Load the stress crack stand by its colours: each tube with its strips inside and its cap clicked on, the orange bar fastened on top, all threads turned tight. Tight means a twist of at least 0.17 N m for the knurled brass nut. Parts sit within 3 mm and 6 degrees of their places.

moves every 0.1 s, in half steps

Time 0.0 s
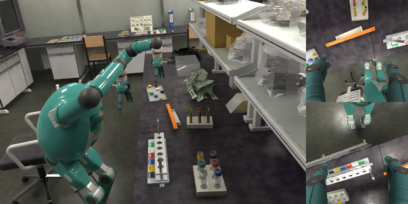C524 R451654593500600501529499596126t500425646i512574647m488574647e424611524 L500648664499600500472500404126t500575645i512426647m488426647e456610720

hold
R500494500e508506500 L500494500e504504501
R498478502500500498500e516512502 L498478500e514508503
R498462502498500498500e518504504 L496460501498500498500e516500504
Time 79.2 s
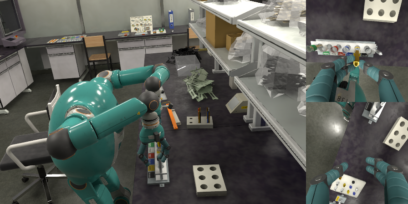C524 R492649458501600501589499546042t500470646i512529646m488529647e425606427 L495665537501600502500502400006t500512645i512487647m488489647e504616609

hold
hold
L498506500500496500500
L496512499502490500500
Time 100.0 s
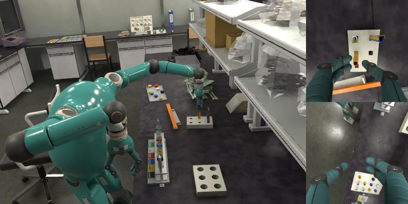C524 R466649443501600500596499526042t500470646i512529646m488529647e394606427 L562698653500600501479501402023t500520646i512480647m488480647e492628674

hold
hold
hold
Lt500494500i500505500m500505500
hold
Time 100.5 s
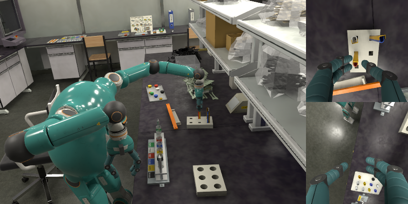C524 R466649443501600500596499526042t500470646i512529646m488529647e394606427 L562698653500600501479501402018t500518646i512482647m488482647e492628673

Lt500494499i500505500m500505500
Lt500495500i500505500m500505500
Lt500496500i500505500m500505500
Lt500497499i500502499m500502499
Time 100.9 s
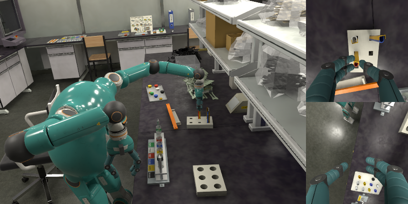C524 R466649443501600500596499526042t500470646i512529646m488529647e394606427 L562698653500600501479501402008t500513646i512487647m488487647e492628674

Lt500495497i500503498m500503498
hold
L500488500t500495498i500505499m500504499
L500464500
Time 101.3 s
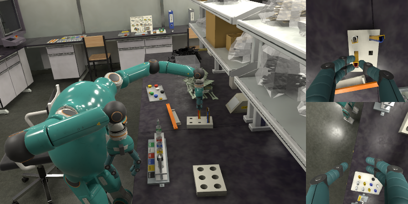C524 R466649443501600500596499526042t500470646i512529646m488529647e394606427 L562696653500600501479501402006t500511645i512488646m488488646e492628674

L496436494e496468502
L489414487t500495499
L478408472500498500500
L462418453500496502500i500502499
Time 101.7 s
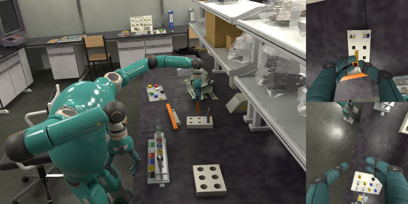C524 R466649443501600500596499526042t500470646i512529646m488529647e394606427 L559678648500600501480501402004t500510645i512490646m488488646e490620675

L451432436500496502500m500505498
L444448426500494500500i500501499
L440460422500494500500
L438470419500496502500i500502499
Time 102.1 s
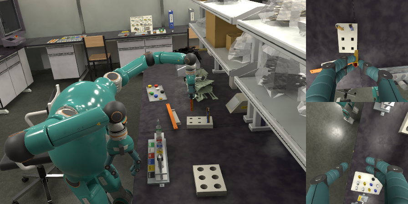C524 R466649443501600500596499526042t500470646i512529646m488529647e394606427 L546667631500600502484502401004t500510645i512490646m488488646e487615676

L435478417500494502500
L435482415498494500500
L433488415498494500500e515490483
L433492415500494500500e522490474
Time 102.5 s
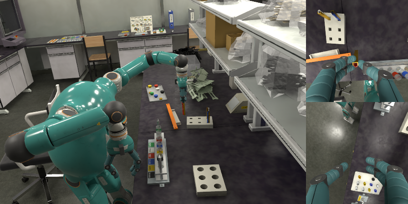C524 R466649443501600500596499526042t500470646i512529646m488529647e394606427 L531664613501600502488502401004t500510645i512490646m488488646e489613674

L435494415500494502500e528496470
L435494415498494502500t500497499i500501500m500504499
L435496415500494500500
L433496413500494500500
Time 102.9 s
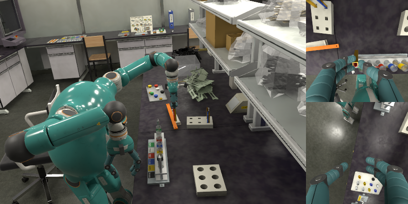C524 R466649443501600500596499526042t500470646i512529646m488529647e394606427 L517663594501600502493502400005t500510645i512489646m488488647e497613665

L433496413i500501500
L435498415500494502500
L435500415500492500500e538490421
L435502417500494500500t500498499m500503499
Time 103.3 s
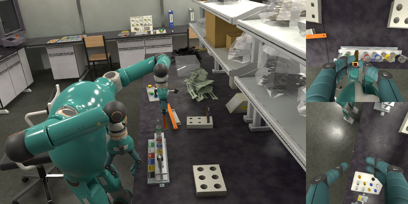C524 R466649443501600500596499526042t500470646i512529646m488529647e394606427 L504662577501600503496503400005t500510645i512489646m488488647e506612649

L442506426498496500500
L458514445498496502500
L475512468i500500499
L491504487500498500500
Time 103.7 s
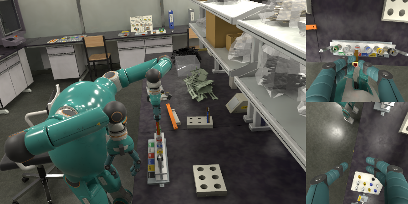C524 R466649443501600500596499526042t500470646i512529646m488529647e394606427 L494665564500600503499503400005t500511645i512489646m488488647e510612636

L498500498
hold
Li500501500m500504498
L502502500498504502500
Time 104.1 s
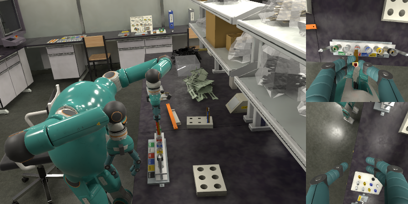C524 R466649443501600500596499526042t500470646i512529646m488529647e394606427 L494665564500600503499503400005t500511645i512489646m488488646e510612635

L502504498498512504500t500497499
L502506498498516506500
L502506498501516508500
L502508498500512506500
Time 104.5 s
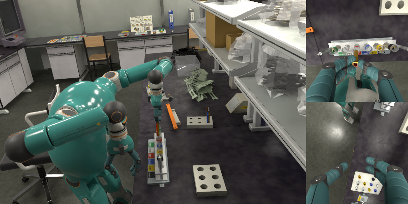C524 R466649443501600500596499526042t500470646i512529646m488529647e394606427 L494666564495600502488502401005t500510645i512489646m488488646e511614635

L500510498
L498512500
L498514500
L500512500
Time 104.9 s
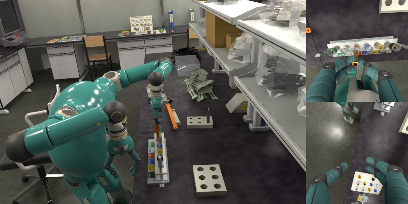C524 R466649443501600500596499526042t500470646i512529646m488529647e394606427 L494669564495600502487501401005t500510645i512489646m488488646e511616635

hold
hold
hold
L500532500500502498500
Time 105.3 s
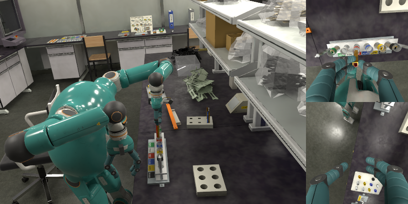C524 R466649443501600500596499526042t500470646i512529646m488529647e394606427 L494670564496600502487501401005t500510645i512489646m488488646e511616635

L502564500500502494500
L502578500
L500572500t500496498e504534502
L500554500t500497499i500500501
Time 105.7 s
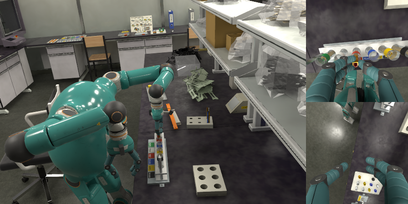C524 R466649443501600500596499526042t500470646i512529646m488529647e394606427 L494686564497600502486502401005t500510645i512489646m488488646e512624635

L500530500t500496498m500505498
Lt500497499m500504499
L500502500
hold
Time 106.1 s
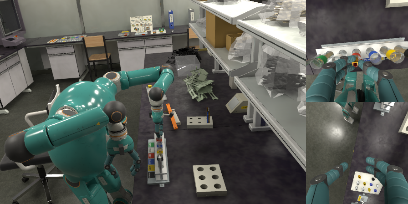C524 R466649443501600500596499526042t500470646i512529646m488529647e394606427 L494688564498600502486502401005t500510645i512489647m488488647e512626635

Li500501499
Lt500498499m500503499
Lt500499500i500501500m500501500
Lt500501500i500499500m500499500
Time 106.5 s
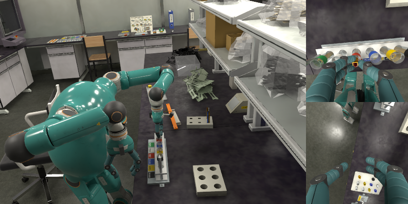C524 R466649443501600500596499526042t500470646i512529646m488529647e394606427 L494688564498600502486502401005t500511645i512489647m488487647e512626635

Lt500502500i500497501m500498500
Lt500503500i500496501m500496500
Lt500504500i500495500m500495500
Lt500508500i500491500m500494500
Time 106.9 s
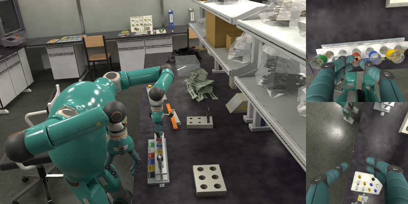C524 R466649443501600500596499526042t500470646i512529646m488529647e394606427 L494688564498600502486502401013t500514646i512485647m488483647e512626635

Lm500497500
Li500496500
hold
L502498502i500501500
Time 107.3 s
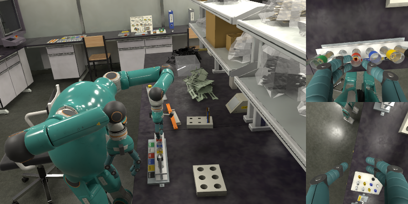C524 R466649443501600500596499526042t500470646i512529646m488529647e394606427 L494688564498600502486502401023t500520646i512480647m488481647e512626635

L513490511
L526482524500498500500
L548484544498496500500
L565490561500496500500
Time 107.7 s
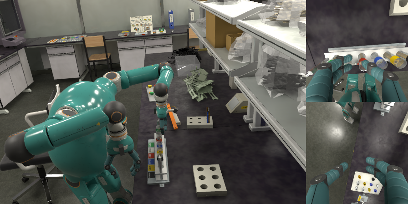C524 R466649443501600500596499526042t500470646i512529646m488529647e394606427 L502685571498600501488501401023t500520645i512480647m488481647e510624642

L574494569500496500500
L576494568500496498500
L576496568500496498500
L574498569500496500500
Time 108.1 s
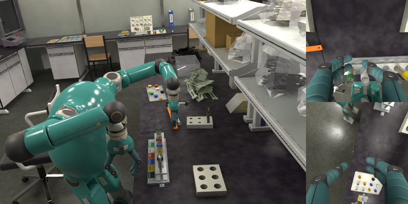C524 R466649443501600500596499526042t500470646i512529646m488529647e394606427 L519684586498600501491501400022t500520645i512481647m488481647e504623657

L574500569500496500500
L576500568500494498500e477488534
L576500570
L576498568500496498500
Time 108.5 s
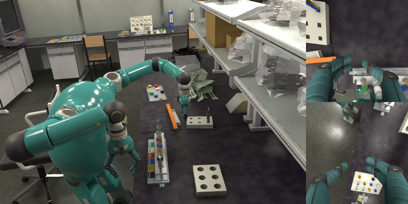C524 R466649443501600500596499526042t500470646i512529646m488529647e393606427 L535684602498600500494500400022t500520645i512481647m488481647e499621664

L576502568500494500500
L576502568
L576504570502496498500
L576506568502496498500
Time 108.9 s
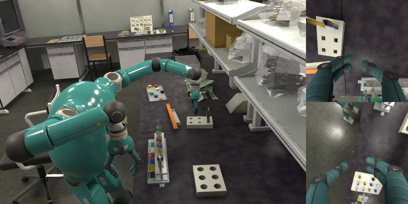C524 R466649443501600500596499526042t500470646i512529646m488529647e394606427 L552685617498600500498500400022t500520645i512481647m488481647e498622666

L574508569500496498500
L574512569500494498500
L573516567
L567522561502496498500
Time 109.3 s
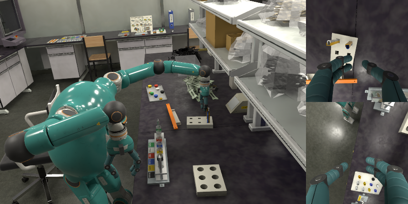C524 R466649443501600500596499526042t500470646i512529646m488529647e394606427 L569688632499600500501500400022t500520645i512481647m488481647e501625662

L548530544500496498500
L530534526500496498500
L513520511
L504506504
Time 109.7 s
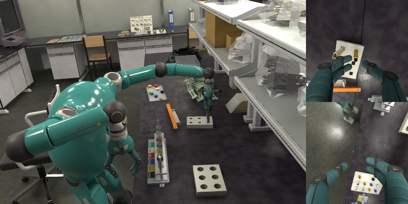C524 R466649443501600500596499526042t500470646i512529646m488529647e394606427 L574693637499600500503500400022t500520645i512481647m488481647e503629658

hold
hold
L500516498
L500530498502500500500
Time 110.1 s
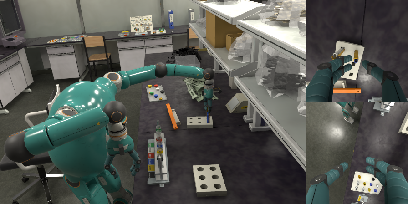C524 R466649443501600500596499526042t500470646i512529646m488529647e394606427 L574695637500600500503500400022t500520645i512481647m488481647e503630658

L500528498
L500514498
L500506498
hold
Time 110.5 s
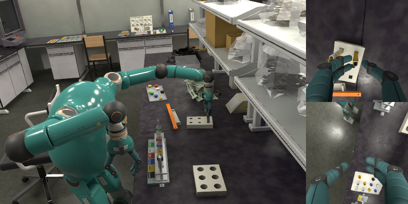C524 R466649443501600500596499526042t500470646i512529646m488529647e394606427 L574698637500600501503501400022t500520645i512481647m488481647e504632658

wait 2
Lt500495500i500506500m500506500
hold
Lt500495500i500506500m500506500
Lt500495500i500506500m500505500
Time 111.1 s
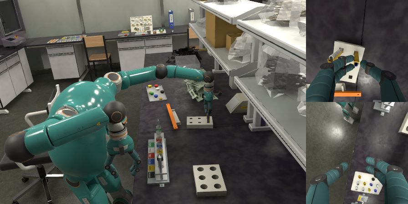C524 R466649443501600500596499526042t500470646i512529646m488529647e394606427 L574698637500600501503501400013t500516645i512486647m488486647e504632658

Lt500498499i500502499m500502499
Lt500495498i500504498m500505498
Lt500495498i500504498
hold
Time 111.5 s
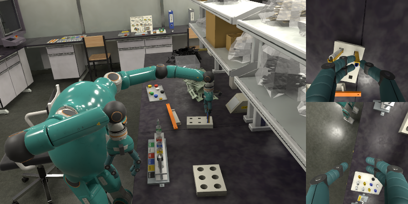C524 R466649443501600500596499526042t500470646i512529646m488529647e394606427 L574698637500600501503501400007t500513645i512488646m488489646e504632658

L500486500
L500462500
L493438492
L478420478
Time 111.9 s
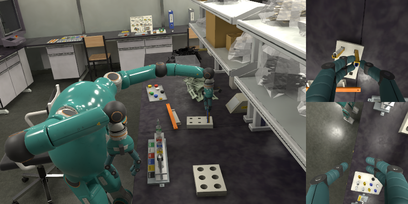C524 R466649443501600500596499526042t500470646i512529646m488529647e394606427 L574691636500600501504501400007t500513645i512488646m488489646e503628659

L461418461
L445432442500502502500
L436450431e487468515
L432462425e489472511
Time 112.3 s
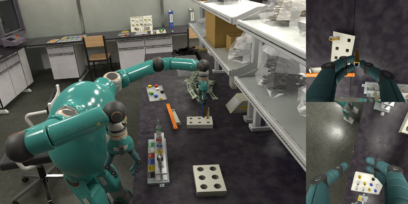C524 R466649443501600500597499526042t500470646i512529646m488529647e394607427 L563676624500600501503501400007t500513645i512488646m488489646e500620663

L428470423500500502500
L428474421
L426480422
L428482421500502502500
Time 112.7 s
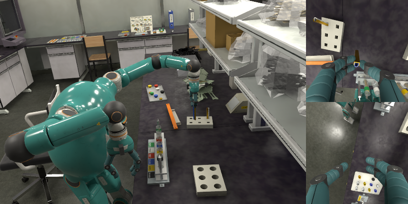C524 R466649443501600500596499526042t500470646i512529646m488529647e394606427 L547670607499600501503501400007t500513645i512488646m488489646e499617663

L428484419
L426486420
L426488420
L428488419498502502500e521488458
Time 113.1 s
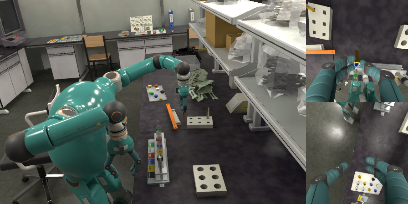C524 R466649443501600500596499526042t500470646i512529646m488529647e394606427 L530667589499600502502502400007t500513645i512488646m488489646e503616657

L426488420
L426488420
L426490420500500502500
L428492419
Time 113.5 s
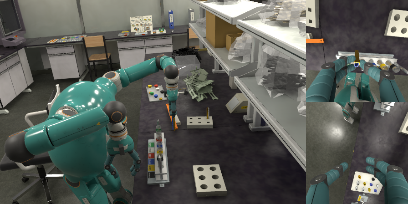C524 R466649443501600500596499526042t500470646i512529646m488529647e394606427 L514664572498600502501502400007t500513645i512488646m488489646e508613644

L426494420500502502500
L426494420
L436500431
L452508448e506492443
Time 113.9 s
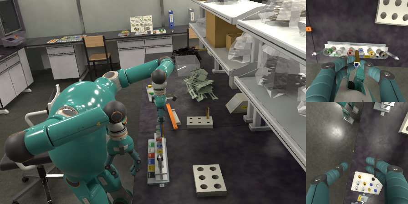C524 R466649443501600500596499526042t500470646i512529646m488529647e394606427 L498663555498600502500502400007t500513645i512488646m488489646e512612626

L472508470
L489504489
L498502498
hold
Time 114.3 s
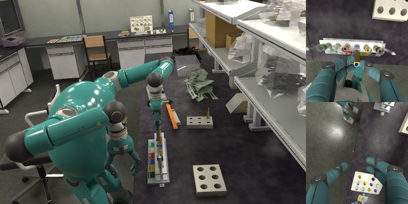C524 R466649443501600500596499526042t500470646i512529646m488529647e394606427 L494665551497600502500502400007t500513645i512488646m488489646e512611622

hold
L500502500498492500500
L500504502498484500500
L502506504498482500500
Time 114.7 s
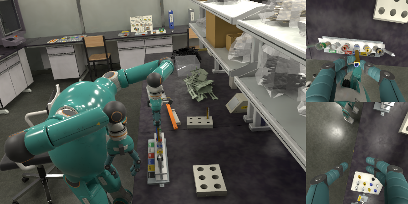C524 R466649443501600500596499526042t500470646i512529646m488529647e394606427 L494665551497600501506501400007t500513645i512488646m488489646e512611622

L502508502498484498500
L500510500498490498500
L498510500500496500500
L500512500
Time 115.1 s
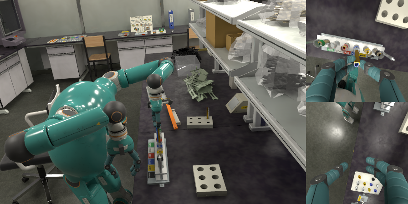C524 R466649443501600500596499526042t500470646i512529646m488529647e394606427 L494667551498600500514500401007t500513645i512488646m488489646e512612623

L500514500
L500510500
hold
hold
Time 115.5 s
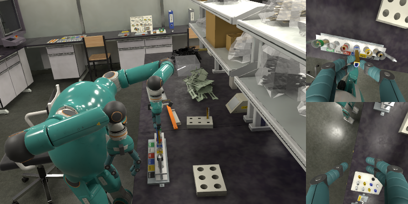C524 R466649443501600500596499526042t500470646i512529646m488529647e394606427 L494669551498600500514500401007t500513645i512488646m488489646e513613623

L500532500
L502566500
L502578502
L500572500
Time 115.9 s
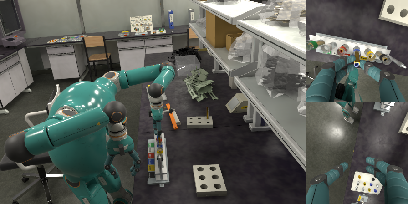C524 R466649443501600500596499526042t500470646i512529646m488529647e394607427 L495681551498600500514500401007t500513645i512488646m488489646e514620623

L498550500
L500528500
L500512500
L500504500
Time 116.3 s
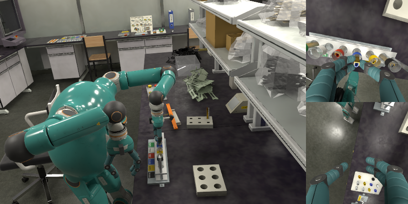C524 R466649443501600500596499526042t500470646i512529646m488529647e394606427 L494688551498600500514500401007t500513645i512488646m488489646e514625623

hold
hold
Lt500498499i500502500m500501500
Lt500499500i500500501m500501500
Lt500502500i500498500m500498500
